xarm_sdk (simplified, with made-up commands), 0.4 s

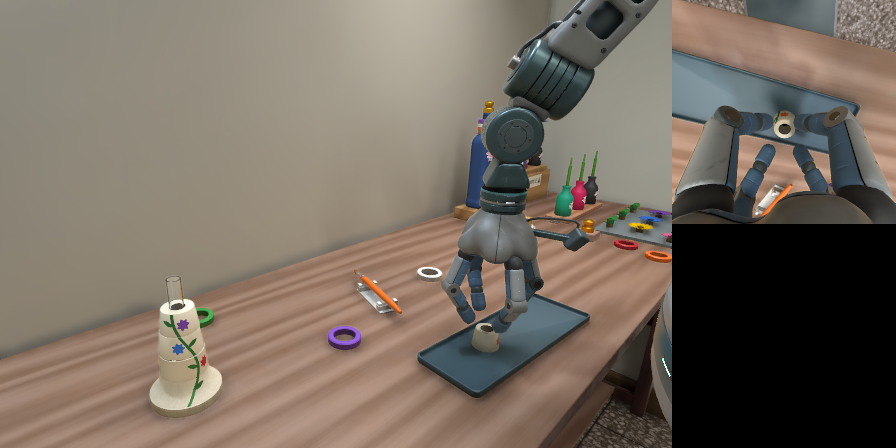R 364 -63 62, 0 0 -100, 76 65 0, 44, tips 0 -32 157, 31 0 156, 0 31 156, -30 0 157. Base. Camera 260 538 379, 50 -81 -30, -85 -53 0
arm.set_servo_cartesian([364.0, -63.5, 62.0, -179.9, -0.1, 130.2])
arm.set_gripper_position(236)
arm.move_thumb(0.0, -32.3, 156.6)
arm.move_index(30.7, 0.0, 156.4)
arm.move_middle(0.0, 31.1, 156.4)
arm.move_ring(-30.3, 0.0, 156.6)
base.move(0.0, 0.0, 0.0)

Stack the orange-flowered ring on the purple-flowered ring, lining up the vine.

arm.set_servo_cartesian([364.0, -62.9, 31.8, -179.9, 0.0, 130.3])
arm.set_gripper_position(188)
arm.move_thumb(0.0, -29.5, 156.3)
arm.move_index(25.8, 0.0, 155.1)
arm.move_middle(0.0, 27.2, 155.5)
arm.move_ring(-26.7, 0.0, 156.0)
base.move(0.2, 0.0, 0.0)
